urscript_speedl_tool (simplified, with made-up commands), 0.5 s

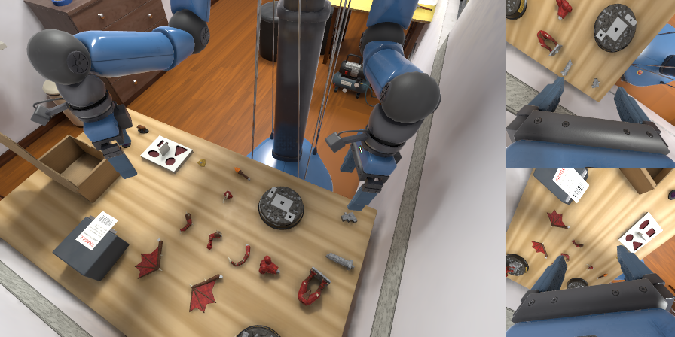R -299 424 334, -2 100 -5, -40 4 92, 94. L 197 481 277, -13 99 -11, 7 12 99, 94. Base. Camera 687, -3 83 56, 100 4 0

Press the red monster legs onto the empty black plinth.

right: speedl(in_tool([0.000, 0.000, 0.000, 0.00, 0.00, 0.00]), a=5)
right: rq_move(0)
left: speedl(in_tool([0.000, 0.000, 0.000, 0.00, 0.00, 0.00]), a=5)
left: rq_move(0)
set_base([0.103, -0.005, -0.019])
